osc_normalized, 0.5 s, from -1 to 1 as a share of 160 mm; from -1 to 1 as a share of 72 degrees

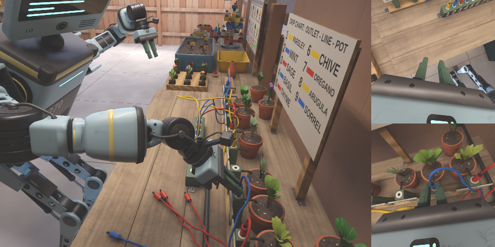R 772 -367 940, 72 0 -69, 1 -100 1, 14. L 404 339 1066, 38 -25 -89, -55 -83 -1, 27. Base. Camera 690 -810 1370, -9 86 -50, 99 11 2

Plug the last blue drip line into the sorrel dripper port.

[0.009, -0.005, -0.083, 0.000, 0.000, 0.000, 1.00, 0.000, 0.000, 0.000, 0.000, 0.000, 0.000, 0.51, 0.000, 0.000, 0.000]
